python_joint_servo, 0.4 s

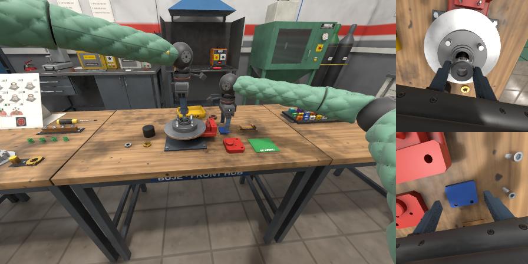R joints 97 46 -91 101 95 -93 -35, 798 -217 43, 0 0 -100, 100 0 0, 78. L joints 126 23 -115 97 -59 77 148, 754 -9 159, 0 0 -100, -99 10 0, 42. Torso joints 478. Base. Head -6 31. Camera 152 -11 409, 85 -9 -53, -10 -99 0
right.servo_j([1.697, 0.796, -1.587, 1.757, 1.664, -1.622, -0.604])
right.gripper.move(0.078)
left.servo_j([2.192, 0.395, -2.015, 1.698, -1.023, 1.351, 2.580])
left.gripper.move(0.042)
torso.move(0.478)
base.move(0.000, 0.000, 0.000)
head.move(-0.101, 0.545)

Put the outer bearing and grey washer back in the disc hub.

left.servo_j([2.166, 0.396, -2.032, 1.719, -1.053, 1.315, 2.594])
left.gripper.move(0.033)
